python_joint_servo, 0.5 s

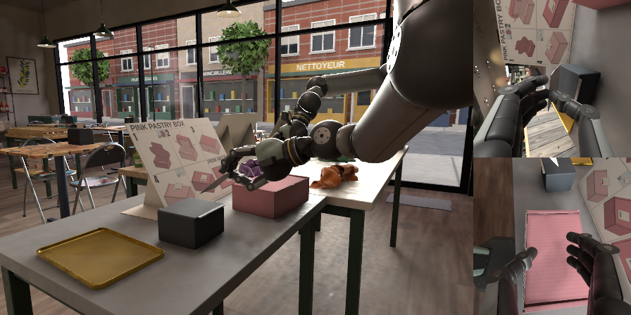R joints 50 32 -75 96 -50 -9 125, 475 45 938, 2 65 -76, 99 11 13, 47, tips 0 -33 145, 23 31 147, 0 32 147, -23 32 147. L joints -28 44 -44 124 64 -23 20, 403 312 957, 90 23 -38, -37 -10 -92, 0, tips 0 3 140, 23 -15 147, 0 -10 144, -23 -15 147. Torso joints 886. Base. Camera -103 805 1115, 70 -70 -17, -71 -71 -1
right.servo_j([0.876, 0.558, -1.312, 1.671, -0.872, -0.148, 2.184])
right.gripper.move(0.047)
right.move_thumb(0.000, -0.033, 0.145)
right.move_index(0.023, 0.031, 0.147)
right.move_middle(0.000, 0.032, 0.147)
right.move_ring(-0.023, 0.032, 0.147)
left.servo_j([-0.489, 0.773, -0.759, 2.157, 1.116, -0.395, 0.346])
left.gripper.move(0.000)
left.move_thumb(0.000, 0.003, 0.140)
left.move_index(0.023, -0.015, 0.147)
left.move_middle(0.000, -0.010, 0.144)
left.move_ring(-0.023, -0.015, 0.147)
torso.move(0.886)
base.move(0.000, 0.000, 0.000)

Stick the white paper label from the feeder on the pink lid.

right.servo_j([0.964, 0.573, -1.312, 1.477, -0.913, 0.028, 2.085])
right.gripper.move(0.048)
right.move_thumb(0.000, -0.034, 0.145)
right.move_middle(0.000, 0.031, 0.147)
left.servo_j([-0.327, 0.431, -0.859, 2.162, 1.161, -0.513, -0.057])
left.move_thumb(0.000, -0.002, 0.137)
left.move_middle(0.000, -0.003, 0.141)
